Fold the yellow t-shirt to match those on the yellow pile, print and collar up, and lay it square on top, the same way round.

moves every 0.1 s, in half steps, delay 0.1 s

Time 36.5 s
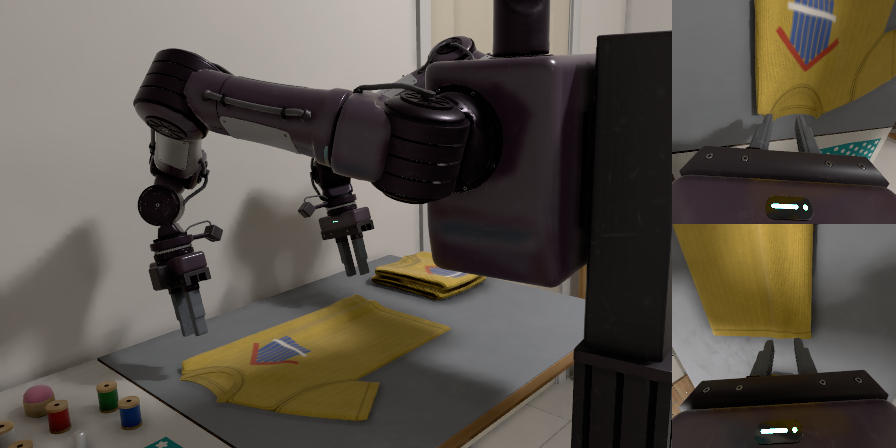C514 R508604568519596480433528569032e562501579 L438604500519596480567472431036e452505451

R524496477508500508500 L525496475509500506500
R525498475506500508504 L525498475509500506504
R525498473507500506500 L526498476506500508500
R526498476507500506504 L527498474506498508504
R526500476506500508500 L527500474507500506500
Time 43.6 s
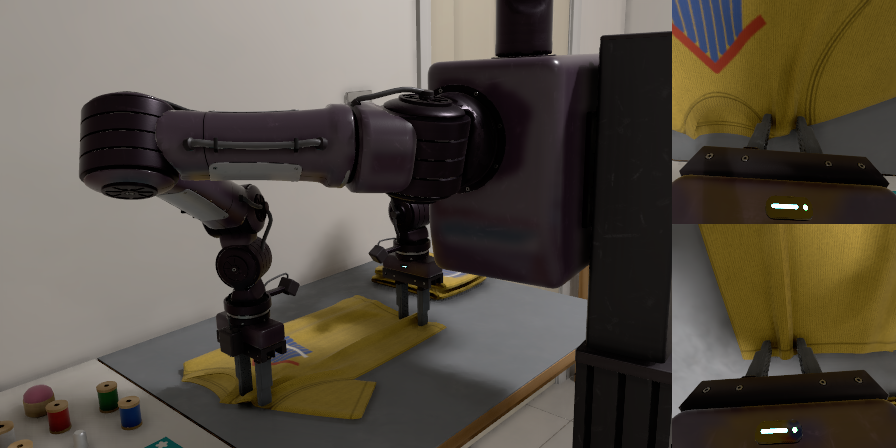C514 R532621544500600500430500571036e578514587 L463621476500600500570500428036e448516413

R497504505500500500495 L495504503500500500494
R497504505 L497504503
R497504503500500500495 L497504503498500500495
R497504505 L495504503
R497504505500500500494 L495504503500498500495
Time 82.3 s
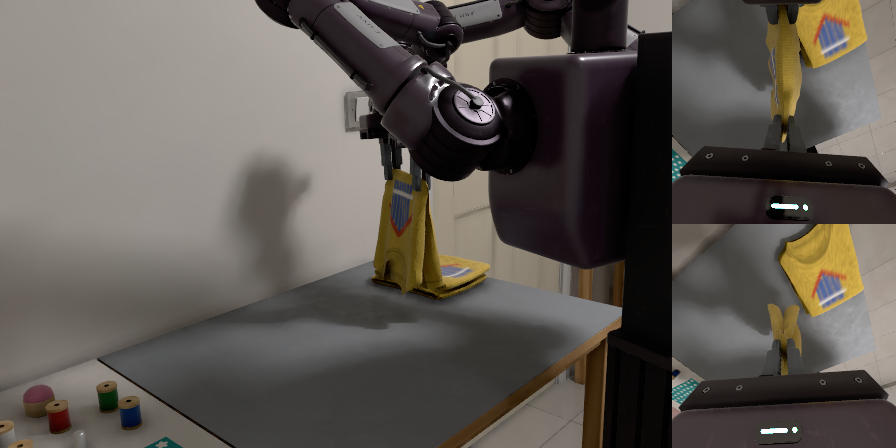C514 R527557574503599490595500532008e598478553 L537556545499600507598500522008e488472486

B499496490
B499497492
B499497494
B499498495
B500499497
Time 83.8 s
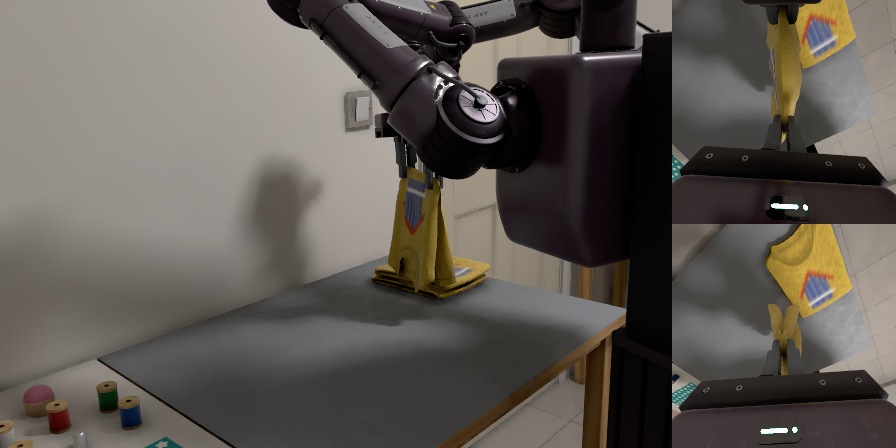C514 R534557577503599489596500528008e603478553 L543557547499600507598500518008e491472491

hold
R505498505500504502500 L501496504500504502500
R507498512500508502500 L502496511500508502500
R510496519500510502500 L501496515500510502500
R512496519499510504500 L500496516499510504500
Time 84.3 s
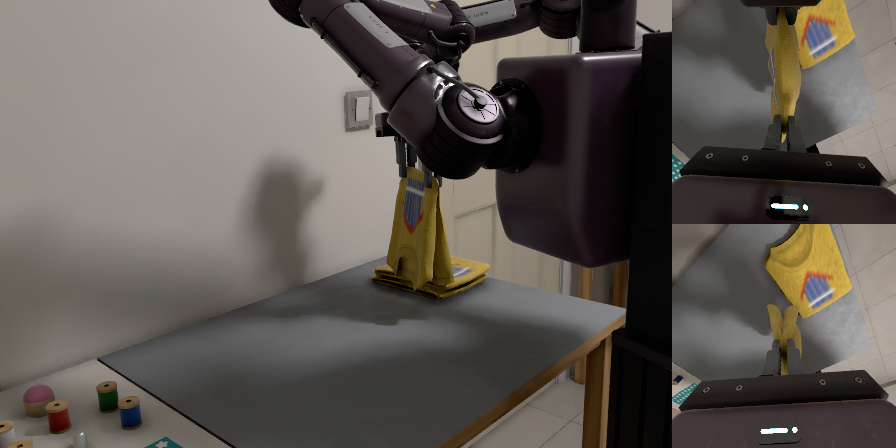C514 R534556579502599489597501525008e604478554 L542556548498600507599501515008e492471492

R510496519499510504500 L498494518499510504500
R509496521499510504500 L497494520501510504500
R509494523499510504500 L497494520501510504500
R509494523501512504500 L497494522499510504500
R510494525501512504500 L496496524499512504500
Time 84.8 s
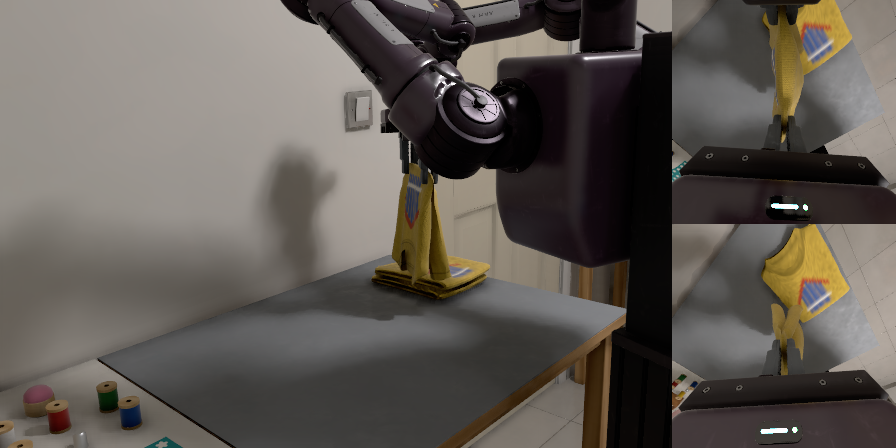C514 R536555585498599488599504516008e607479557 L541555554496600506600504506008e495470495

R510494525499512504500 L496496524501514506500
R510496527499514504500 L496496526501514506500
R510496527501514506500 L493494527501512504500
R510496527501514506500 L493496527501514504500e523492514
R508496527501514506500 L493496527501514506500
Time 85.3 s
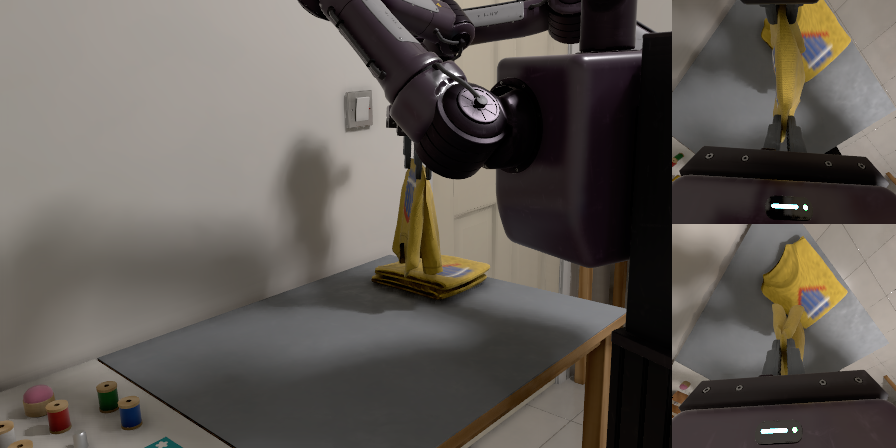C514 R538554593492599489600509504008e611480561 L539554562492599507599508494008e500469498

R508494529501514506500 L491494527501514506500
R508496529501514506500 L491494529501516506500
R508498529501516506500 L489496530501516506500
R506498528501514506500 L489498530501514506500
R506496528501514506500 L489498530502514507500
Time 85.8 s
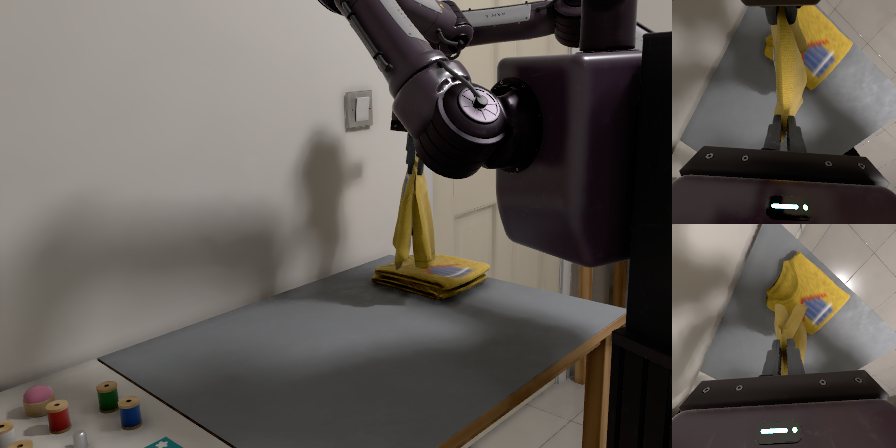C514 R540554602485598491598514490008e615482564 L536553570488599508597514479008e506467502

R504496528501516506500 L488496532502516507500
R504496528503516505500 L486496532502516507500
R504498528503516505500 L486498532502516507500
R502498525502516507500 L486498532502516507500e523502516
R502500525502516507500 L486500532502514507500e521502515
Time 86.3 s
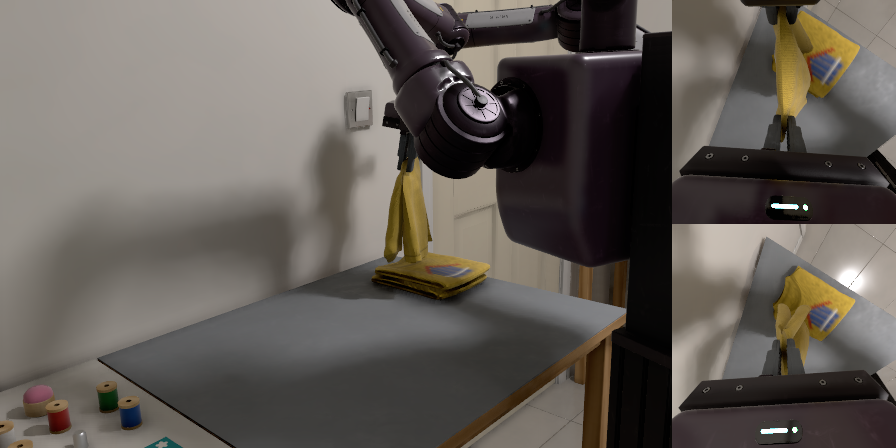C514 R540553610478597495595520476008e617484567 L532553580483598512592520465008e511467506

R502500525501516506500 L485498529502514507500e517504514
R500498525502514507500 L485498529503516505500e515506516
R498498524502514507500 L482500531503516505500
R498500524502516507500 L484500531502516507500
R500502525502516507500 L482500531502514507500
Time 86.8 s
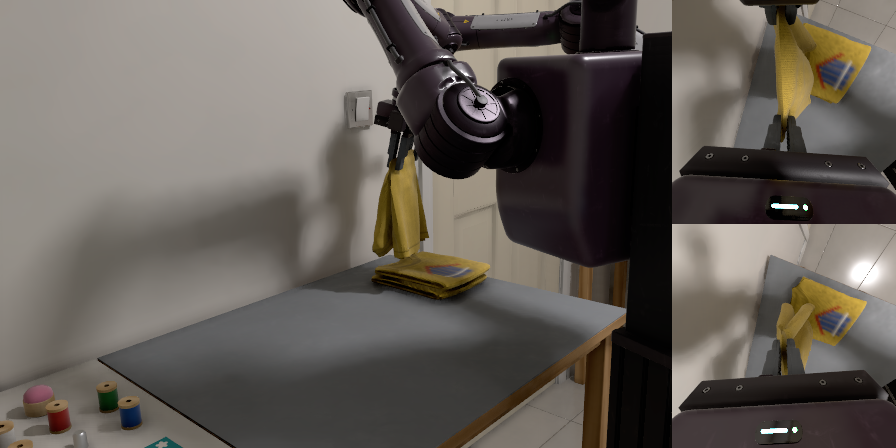C514 R540553618472596499590525464008e619487569 L528553588480597516585525454008e515468509

R501500523503514505500 L484500531505514505500e499520522
R497498522505514505500 L484500531505514505500e495522521
R495500521505514505500 L483500529503514505500
R497502520503512505500 L483500527503514505500e502518519
R498502518503512505500 L483500527505512505500e495522519
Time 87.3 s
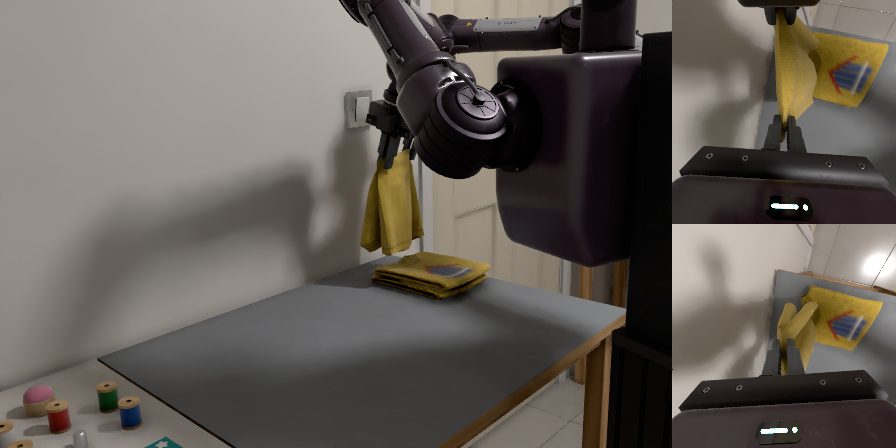C514 R539554625468594506582531452008e621489571 L523554598477595521577531443008e516471513

R496500517503514505500 L483502527505512505500e498522518
R496500517503512505500 L484502525503512505500e498522518
R494502515505510505500 L484502523503512505500e495524519
R494502515505512505500 L486500523505510505500e496520516
R496502516503512505500 L487500521505510505500e501518515
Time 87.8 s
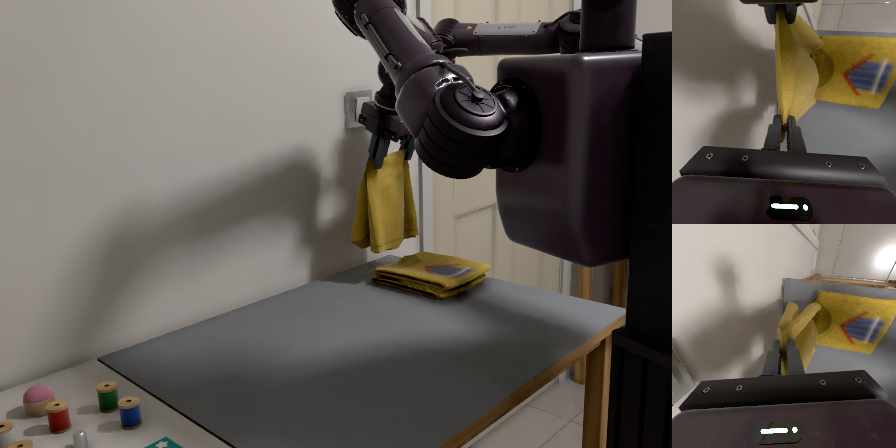C514 R537555632464592514574537444008e621492572 L518554607476593527567536435008e514476516

R497500514503510505500 L487500520503510503500e499518514
R495500511503508503500 L488502518503510503500e499518514
R496502509503508503500 L488502518503508503500e499518514
R496502507503508503500 L488500516503508503500e501516513
R498500508501506502500 L491500512503506503500
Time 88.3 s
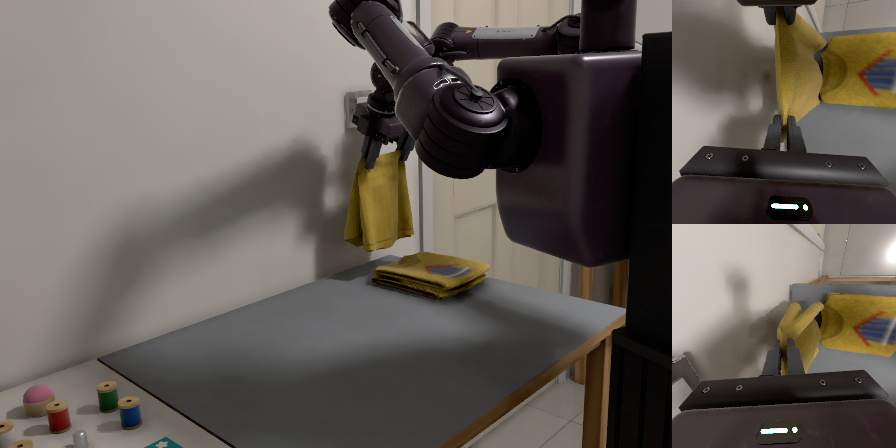C514 R536555636463591520567541438008e620494573 L514555613475591532559540430008e513479518

R499498504501504502500 L495500505501504502500
R500498498
hold
hold
hold
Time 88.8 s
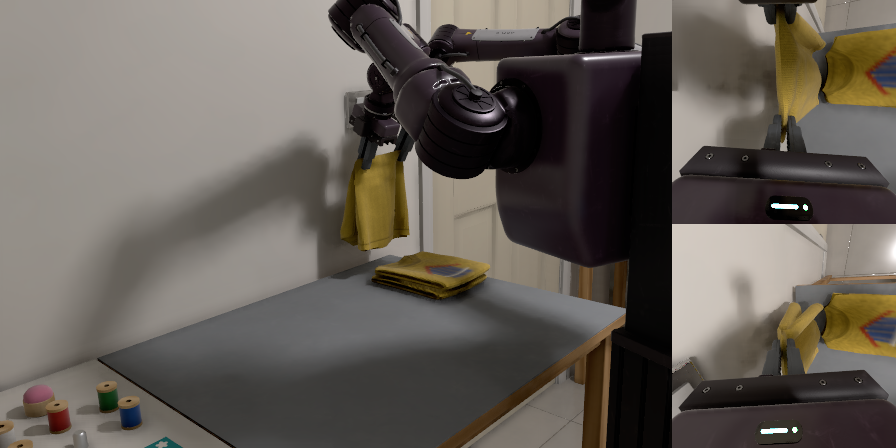C514 R535556638462590522564543436008e620494573 L513556615475591534557542429008e513480519

hold
hold
hold
R501498494 L499498496
hold
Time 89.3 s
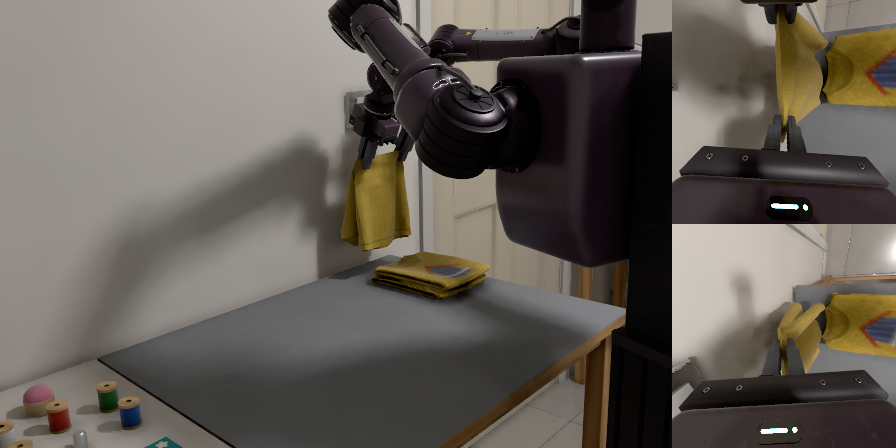C514 R535556638462590522564543436008e620494573 L513556615475591534557542429008e513480519

hold
hold
hold
hold
hold
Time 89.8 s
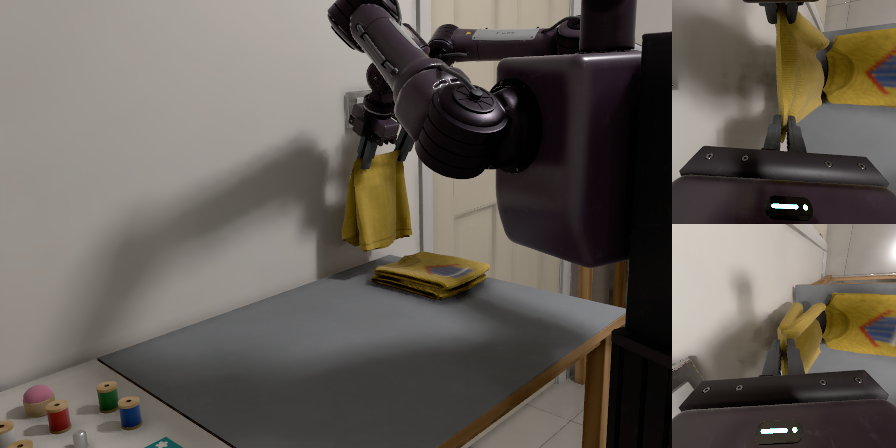C514 R535556638462590522564543436008e620494573 L513556615475591534557542429008e512480519

hold
hold
hold
R505506497 L505504497
R507514498 L509512498502500500500
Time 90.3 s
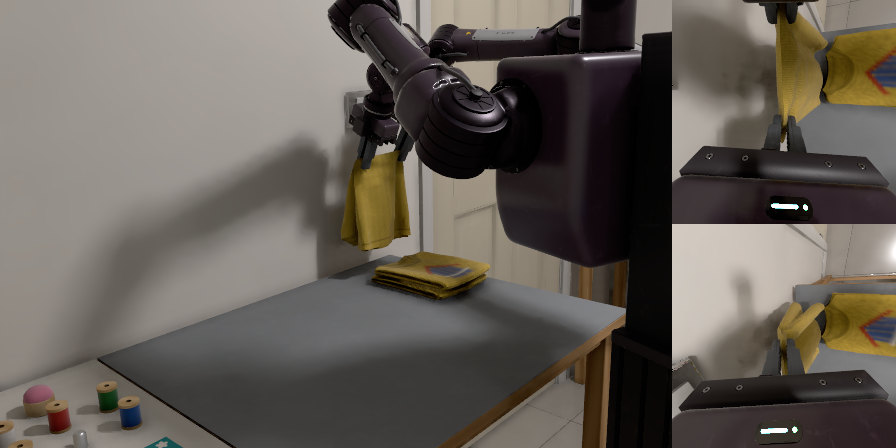C514 R535556638462590522564543436008e620494573 L513556615475591534557542429008e512480519

R509520496 L509516498
R511520497 L509518496502500500500
R514518495502500500500 L512520495
R512518493501500502500 L512520495501500502500
R512520493501500502500 L512518493503500503500
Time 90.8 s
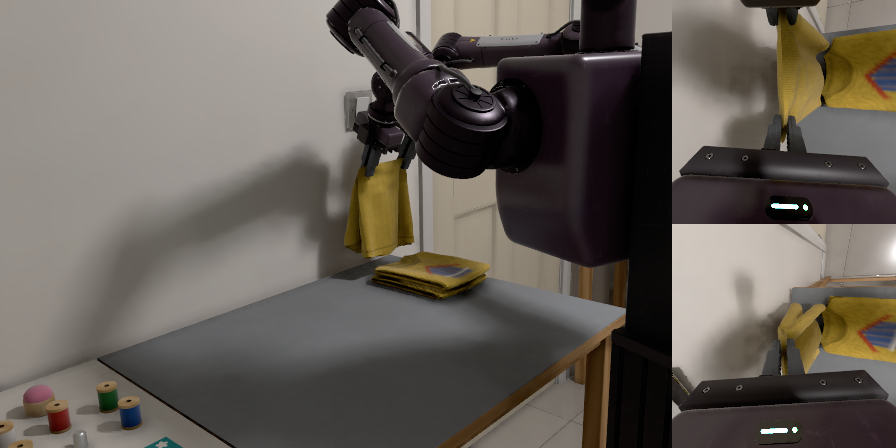C514 R537560638462590522564543437008e624496575 L515560615475590535557543430008e512482520

R512520493503500503500 L513518491
R511520488 L511520488501500502500
R514520485501500502500 L512520486503500503500
R514518483503502503500 L512520484503500503500
R514516483503500505500 L512518482503502503500
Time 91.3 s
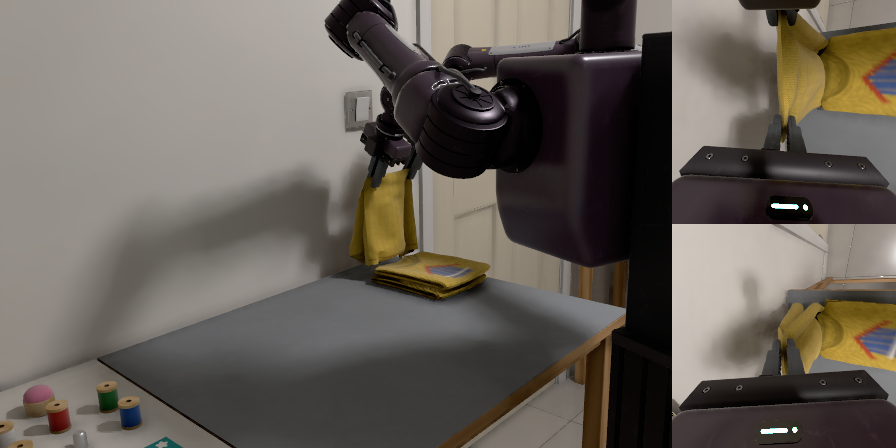C514 R540567635460588524564546438008e632499577 L518566613473589537556546431008e511483520

R515518481503500505500 L515518481503500505500
R519518480503500503500 L517518479503500505500
R520518478503500503500 L520520478503500503500
R520518478503500503500e533506502 L520518478503500503500
R520518476503500505500e531506501 L520518476503500505500
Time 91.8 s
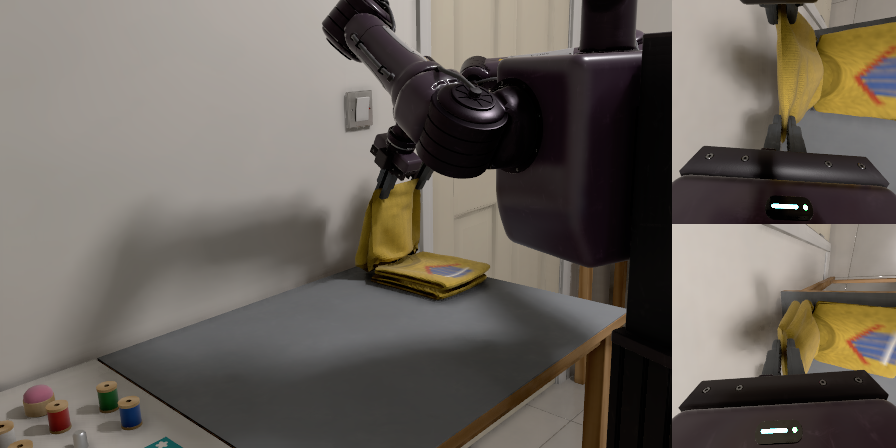C514 R545572631457586527562550439008e642501579 L523572608470587540554550432008e510484520

R523518475503500505500 L523518475503500505500
R523518473505500505500 L525518473505500503500e509502506
R523518475505500503500 L523518475505500503500e511500507
R523518475503500503500 L523518475505500505500
R523518473503500505500 L523520473503500505500
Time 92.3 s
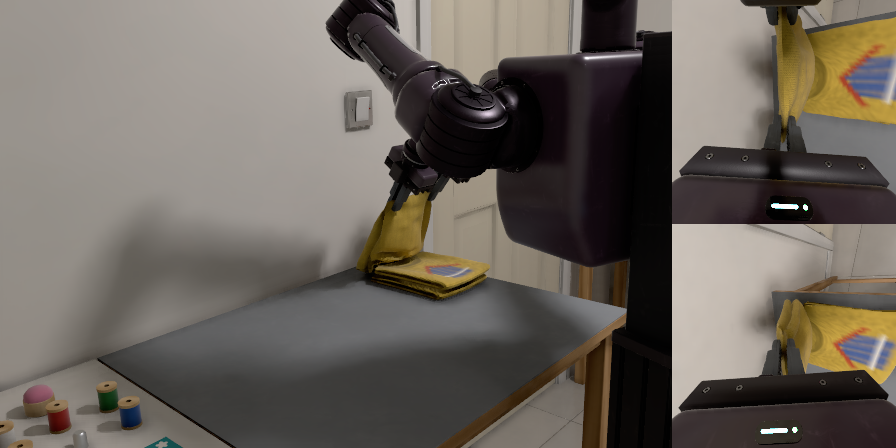C514 R551578624454583530560555441008e652503579 L529578602466584543552555434008e512484521

R523520475505500505500 L523518473503500503500
R523520475505500503500 L521518474505502505500
R521520474505500503500 L521520474505502505500
R520522476503500505500 L520522476503500503500
R520520478503500505500 L518522476503500503500
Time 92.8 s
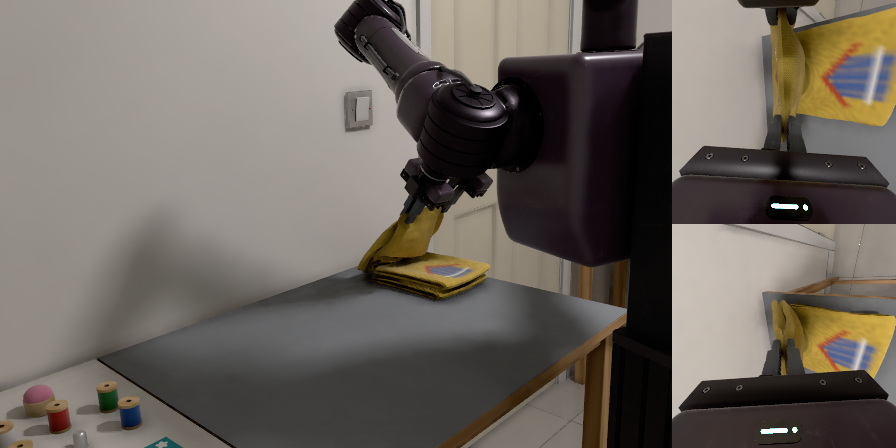C514 R557584618451580534557559444008e662507578 L535583595463580547549560436008e515485523

R520520478505500503500 L518522478503500505500
R518522476503500503500 L518520478505500505500
R518522476503500505500 L518522476e526508512
R518520478505500505500 L518520478503500503500e526510512
R518518478 L518520478505500503500
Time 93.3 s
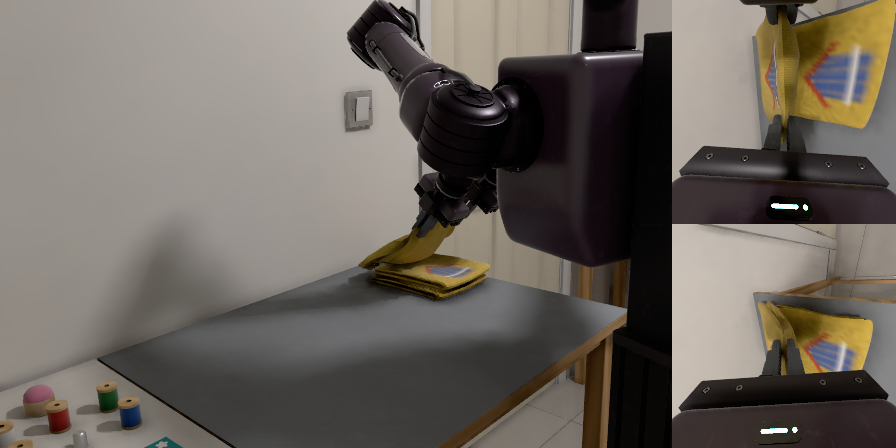C514 R563590612447577537555563445008e670511576 L541590589460577549547563439008e520488527

R517518479503500503500 L518520478503500503500
R515520479503500503500 L515520479503500505500
R515520479503500503500e516512494 L517520481503500505500
R517518481505500505500e516508494 L517518481503500503500
R515516481e516512494 L515518481503500503500
